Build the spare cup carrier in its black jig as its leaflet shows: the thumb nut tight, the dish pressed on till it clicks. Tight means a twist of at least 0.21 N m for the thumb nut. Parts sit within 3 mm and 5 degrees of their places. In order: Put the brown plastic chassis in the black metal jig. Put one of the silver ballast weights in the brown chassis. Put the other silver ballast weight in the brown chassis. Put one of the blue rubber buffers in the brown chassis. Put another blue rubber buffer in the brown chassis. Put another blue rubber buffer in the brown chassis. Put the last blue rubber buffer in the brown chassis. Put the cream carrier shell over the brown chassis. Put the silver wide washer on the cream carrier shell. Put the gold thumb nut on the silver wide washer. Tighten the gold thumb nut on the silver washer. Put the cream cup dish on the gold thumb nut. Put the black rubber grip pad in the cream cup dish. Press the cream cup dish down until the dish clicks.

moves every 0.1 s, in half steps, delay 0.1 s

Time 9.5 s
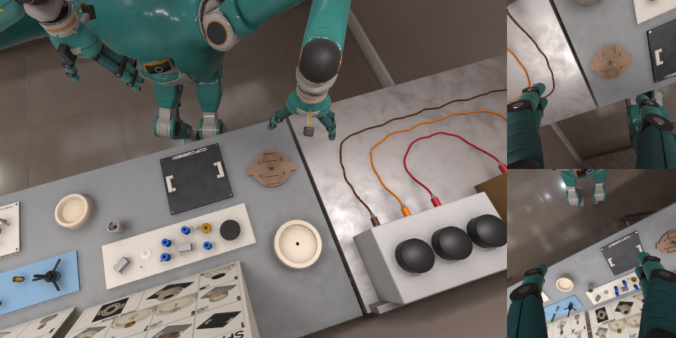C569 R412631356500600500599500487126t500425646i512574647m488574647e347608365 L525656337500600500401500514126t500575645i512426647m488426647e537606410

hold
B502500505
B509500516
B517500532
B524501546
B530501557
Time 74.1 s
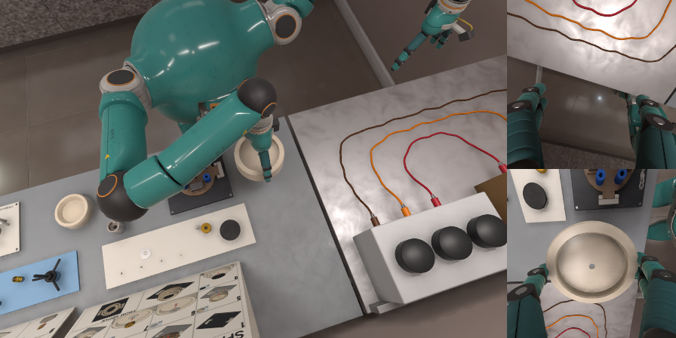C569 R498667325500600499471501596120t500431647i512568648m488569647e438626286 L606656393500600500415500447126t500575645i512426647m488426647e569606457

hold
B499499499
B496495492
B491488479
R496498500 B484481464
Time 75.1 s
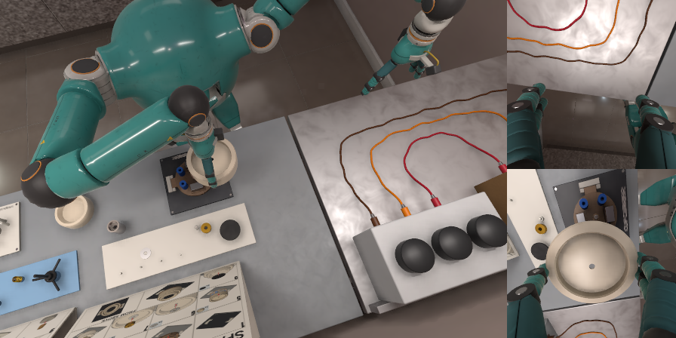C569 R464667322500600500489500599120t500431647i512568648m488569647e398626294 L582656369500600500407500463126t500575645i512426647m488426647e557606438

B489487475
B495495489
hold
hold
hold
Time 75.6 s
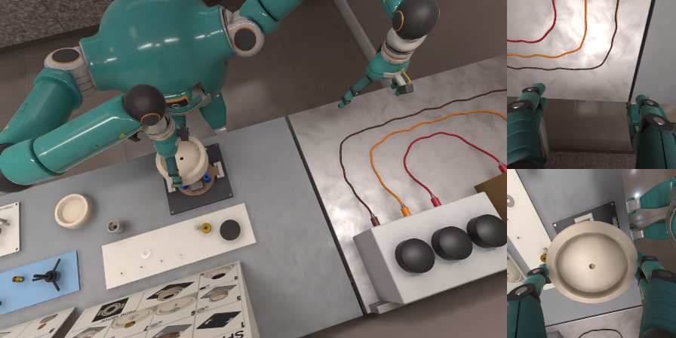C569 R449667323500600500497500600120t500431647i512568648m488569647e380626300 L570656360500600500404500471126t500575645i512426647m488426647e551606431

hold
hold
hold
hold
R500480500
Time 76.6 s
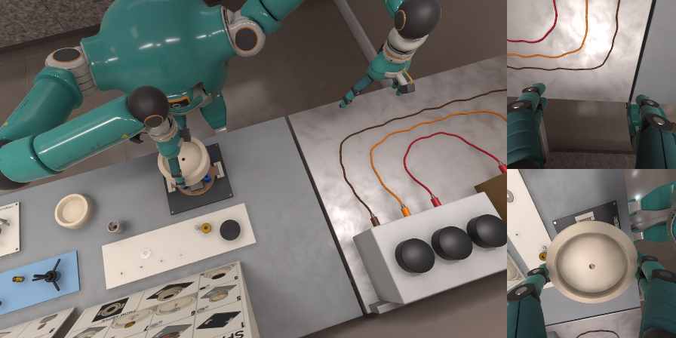C569 R449669322500600500493500600120t500431647i512568648m488569647e380624301 L570656360500600500404500471126t500575645i512426647m488426647e551606431

R500562500500494500500
R500556500500494500500
R500548500
R500538500
R500520500t500525504m500478504
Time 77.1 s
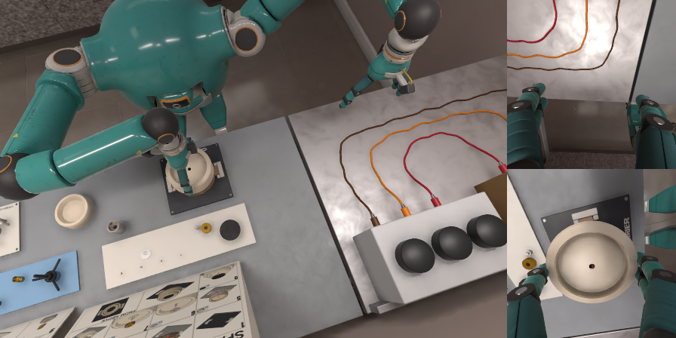C569 R449685322500600500489500599120t500431647i512568648m488569647e379632298 L570656360500600500404500471126t500575645i512426647m488426647e551606431

R500506500500498500500
hold
hold
R500502502
R499506504
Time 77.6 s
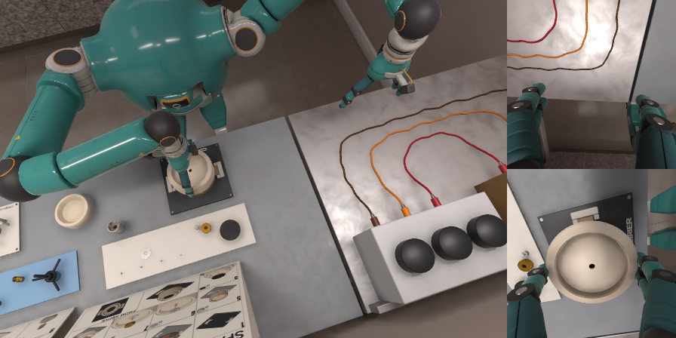C569 R449687322500600500488500599120t500431647i512568648m488568647e379634298 L570656360500600500404500471126t500575645i512426647m488426647e551606431

R499508504
R500510502
R502516502
R502520502
R500520500
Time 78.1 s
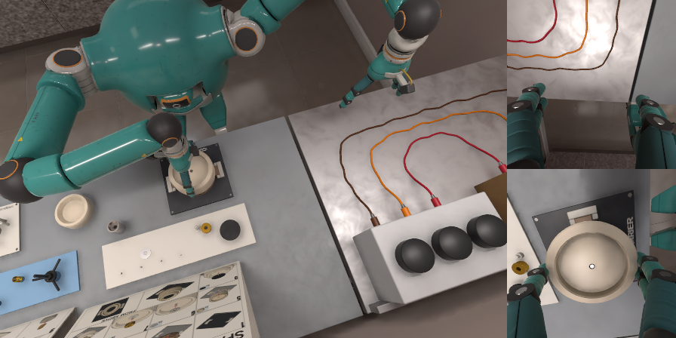C569 R449690323500600500488500599120t500431647i512568648m488568647e380636298 L570656360500600500404500471126t500575645i512426647m488426647e551606431

R498518500
R500512500
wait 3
Rt500520503i500482503m500482503
Rt500515503i500487503m500486503
Rt500504502i500497502m500496502
Rt500500501i500503500m500503500
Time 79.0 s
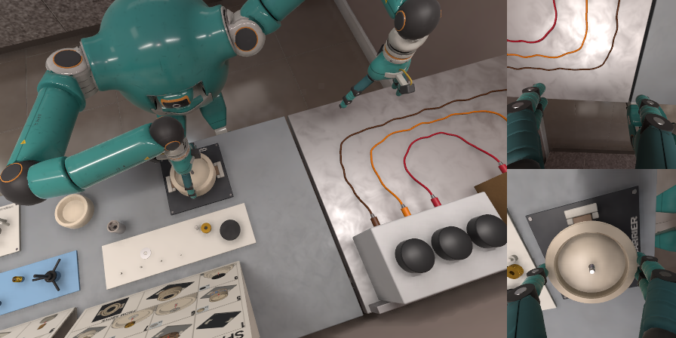C569 R449694323500600500488500599122t500429646i512569648m488569647e380638297 L570656360500600500404500471126t500575645i512426647m488426647e551606431

Rt500496499i500505499m500506499
Rt500496499i500504499
Ri500503499
Rm500501500
hold
R500494500
R500482500
R500474500e497480504
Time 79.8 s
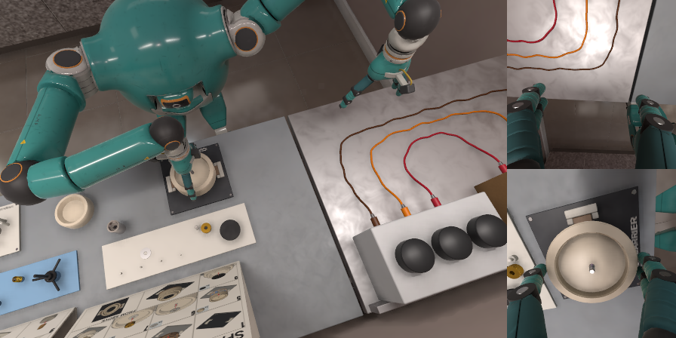C569 R449693323500600500488500599126t500425645i512574647m488574647e380638297 L570656360500600500404500471126t500575645i512426647m488426647e551606431

R500472500e497480504
R500480500e499484504
Re502492502
R500498500
hold
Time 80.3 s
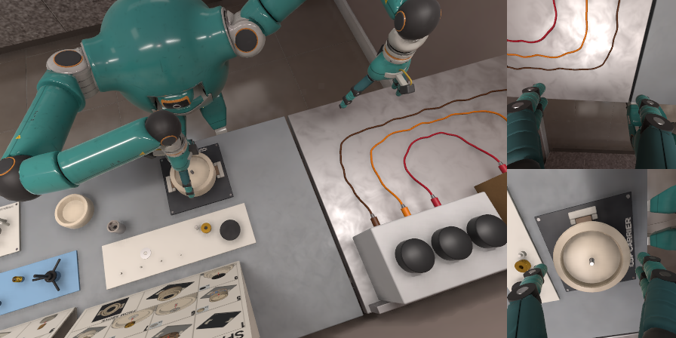C569 R449688323500600500488500599126t500425645i512574647m488574647e380634298 L570656360500600500404500471126t500575645i512426647m488426647e551606431

hold
R498490498t500509500i500491500m500491500
R497480495t500513500i500488500m500488500
R491476482t500512500i500488500m500489500
R481478467500498500500t500509500i500489500m500490500
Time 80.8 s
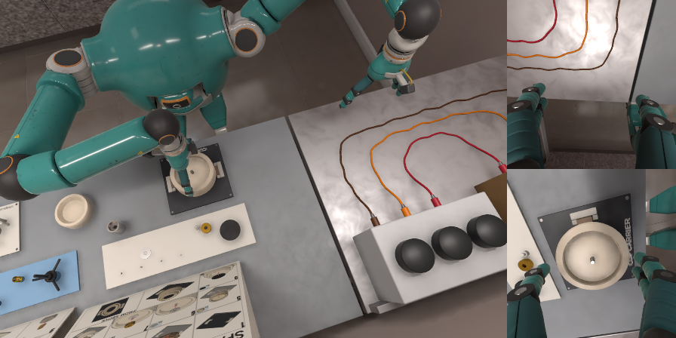C569 R449686323500600500488500599117t500432646i512566647m488567647e379633298 L570656360500600500404500471126t500575645i512426647m488426647e551606431

R474488456500496500500t500506500i500489500m500489500
R471498449500496500500t500506500i500489500m500489500
R468506444500496500500t500506500i500489500m500490500
R466510444500496500500t500507500i500489497m500489499
R468512443500496500500t500507500i500489493m500489495
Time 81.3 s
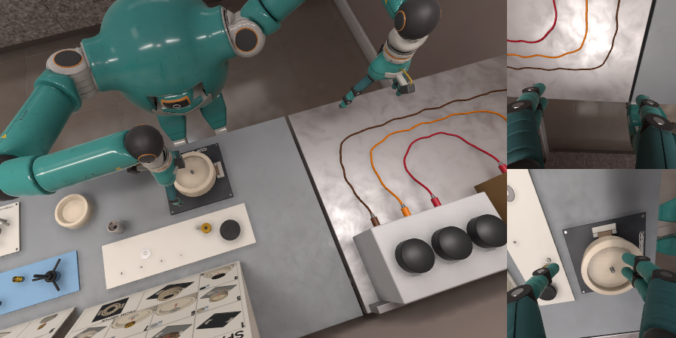C569 R442683310500600500485500599090t500444646i512550647m488551647e369634298 L570656360500600500404500471126t500575645i512426647m488426647e551606431

R468514443500494500500t500508500i500488488m500489491
R466514442500494500500t500508498i500488486m500487485e469506505
R466512442498494502500t500509495i500489490m500489488
R467512440498494500500t500509491i500496494m500496493
R465514440500496500500t500509488i500497498m500497497
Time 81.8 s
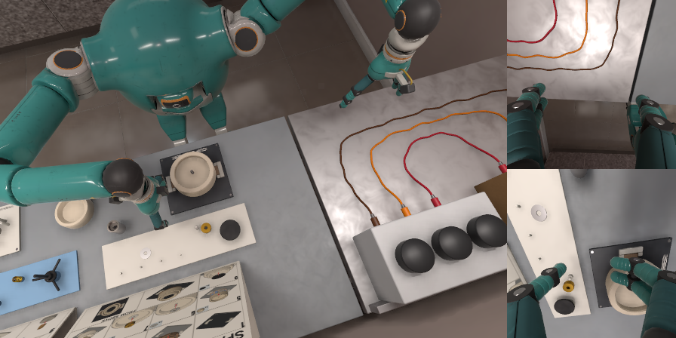C569 R433686294500600500479500598059t500456644i512531632m488532633e360637299 L570656360500600500404500471126t500575645i512426647m488426647e551606431

R466514442500496500500t500511488m500498499
R466514442498494500500t500509495i500498500m500500499
R470514445498494500500t500507501i500492498m500494497
R469518449500496500500t500497502i500499500m500499500
R473522455500496500500t500499497
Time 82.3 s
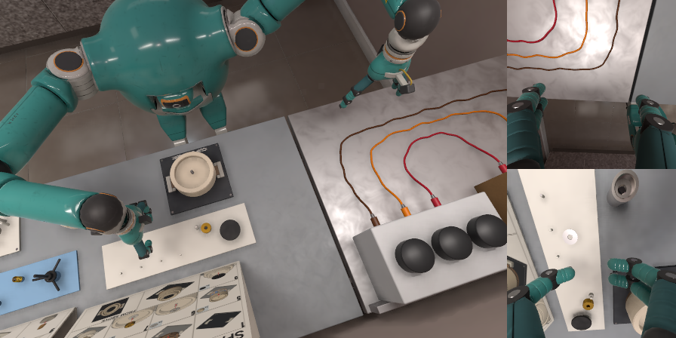C569 R424690278500600500475500597041t500470632i512527630m488529630e353640301 L570656360500600500404500471126t500575645i512426647m488426647e551606431

R478526460t500500496
R483528469498498502500t500503497i500502501
R487532478t500505498i500496499m500494498
R494528487500498500500t500501500i500501500m500499500e498508500
R497522493m500501500e500500500
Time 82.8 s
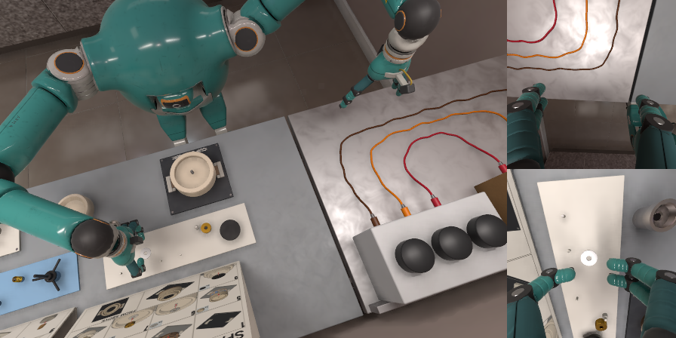C569 R418698269500600500472500596039t500471629i512527630m488527630e351644301 L570656360500600500404500471126t500575645i512426647m488426647e551606431

R498510498m500503501e500500500
hold
hold
hold
R502508500
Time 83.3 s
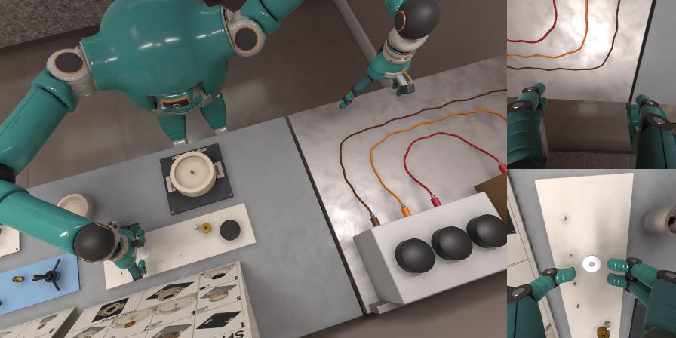C569 R418701268500600500471499596040t500471630i512528630m488528631e351645301 L570656360500600500404500471126t500575645i512426647m488426647e551606431

R504514499498500500500
R504518501
R502518500
R500518500
R500518500
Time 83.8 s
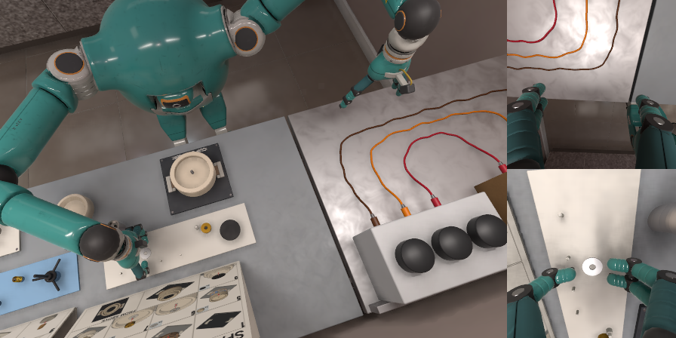C569 R418705268500600500471500596040t500471630i512528630m488528631e352646300 L570656360500600500404500471126t500575645i512426647m488426647e551606431

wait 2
R500500500
hold
Rt500506500i500496501m500496500
Rm500495500
Rt500506500i500495500m500495500
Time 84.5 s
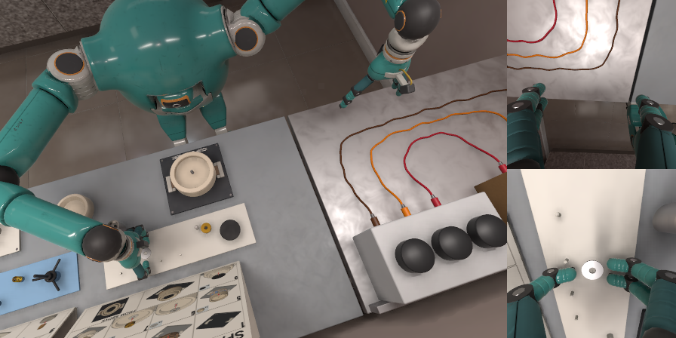C569 R418707268500600500471500596036t500473630i512526631m488527631e352647300 L570656360500600500404500471126t500575645i512426647m488426647e551606431

Ri500495500m500495500
Ri500495500m500495500
Rt500501500i500495500m500495500
Rt500502500i500495500m500495500
Rt500503500i500495500m500495500
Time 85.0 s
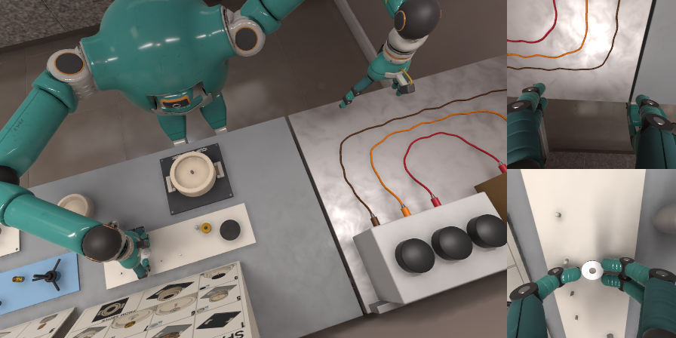C569 R418707268500600500471500596024t500478630i512519631m488519631e351647300 L570656360500600500404500471126t500575645i512426647m488426647e551606431

Rt500504500i500495500m500495500
Rt500499500i500499500m500499500
Rt500501498i500498499m500498499
Rt500503497i500498498m500498498
hold
Rt500505499i500497499m500497499
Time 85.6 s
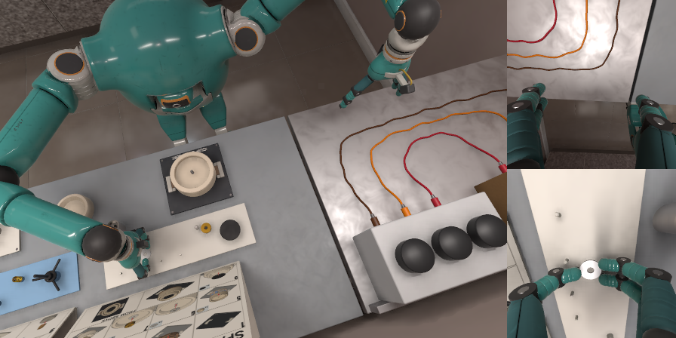C569 R418706268500600500471500596022t500478630i512517631m488517631e351647300 L570656360500600500404500471126t500575645i512426647m488426647e551606431

hold
Rt500504499
Rt500504498
R500500500
R500494500
R500488500
